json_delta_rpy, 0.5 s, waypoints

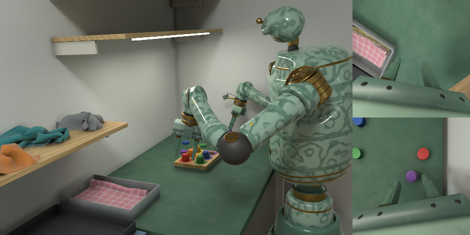R 291 -513 70, 35 -4 -94, -14 -99 -1, 52. L 470 164 151, 21 0 -98, -98 0 -21, 51. Base. Camera 331 1336 579, 13 -96 -24, -99 -12 -5

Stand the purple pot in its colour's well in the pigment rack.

{"right": {"position": {"x": 8.5, "y": -1.6, "z": -31.1}, "rotation": {"roll": -0.1, "pitch": 0.0, "yaw": 0.0}}, "left": {"position": {"x": 0.2, "y": -0.1, "z": -0.1}}, "base": {"forward": 0.0, "left": -0.2, "turn_left": 0.0}}
